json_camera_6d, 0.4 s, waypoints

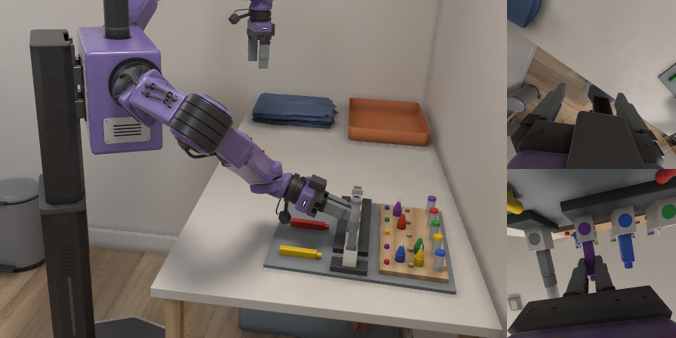R 220 100 1358, 92 39 -4, 20 -37 91, 17. L 14 -338 1879, -4 92 38, 31 37 -87, 94. Base. Camera 1506, 4 -92 -38
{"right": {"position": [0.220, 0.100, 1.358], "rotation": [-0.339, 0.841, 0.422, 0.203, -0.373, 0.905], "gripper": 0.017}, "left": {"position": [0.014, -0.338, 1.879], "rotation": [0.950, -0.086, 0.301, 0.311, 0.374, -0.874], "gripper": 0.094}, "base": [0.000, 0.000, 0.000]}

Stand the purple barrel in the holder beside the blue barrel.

{"right": {"position": [0.219, 0.111, 1.364], "rotation": [-0.343, 0.839, 0.422, 0.204, -0.372, 0.906], "gripper": 0.000}, "left": {"position": [0.014, -0.338, 1.879], "rotation": [0.950, -0.086, 0.301, 0.311, 0.374, -0.874], "gripper": 0.094}, "base": [0.000, 0.000, 0.000]}
